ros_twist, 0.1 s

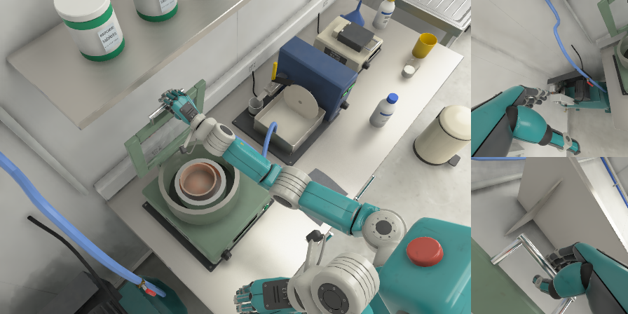R 492 -490 545, 70 -61 -38, 28 -25 92, 13, tips 10 18 82, 14 41 83, 2 41 83, -9 42 80, -18 43 72. L 299 -36 662, 0 0 -100, -100 0 0, 63, tips 10 8 81, 14 -69 82, 3 -70 83, -8 -70 80, -19 -69 68. Camera 347 14 1209, -3 -46 -89, -100 5 0

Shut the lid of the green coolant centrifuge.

right_twist: {linear: {x: -0.055, y: 0.059, z: -0.016}, angular: {x: 0.00, y: 0.00, z: 0.00}}
right_gripper: {position: 0.005}
right_thumb: {thumb_x: 0.000, thumb_y: 0.011, thumb_z: 0.000}
right_index: {index_x: 0.000, index_y: -0.017, index_z: 0.000}
right_middle: {middle_x: 0.000, middle_y: -0.015, middle_z: 0.000}
right_ring: {ring_x: 0.000, ring_y: -0.015, ring_z: 0.000}
right_little: {little_x: 0.000, little_y: -0.015, little_z: 0.000}
left_twist: {linear: {x: 0.003, y: -0.002, z: 0.000}, angular: {x: 0.00, y: 0.00, z: 0.00}}
left_gripper: {position: 0.063}
left_thumb: {thumb_x: 0.000, thumb_y: 0.000, thumb_z: 0.000}
left_index: {index_x: 0.000, index_y: 0.000, index_z: 0.000}
left_middle: {middle_x: 0.000, middle_y: 0.000, middle_z: 0.000}
left_ring: {ring_x: 0.000, ring_y: 0.000, ring_z: 0.000}
left_little: {little_x: 0.000, little_y: 0.000, little_z: 0.000}
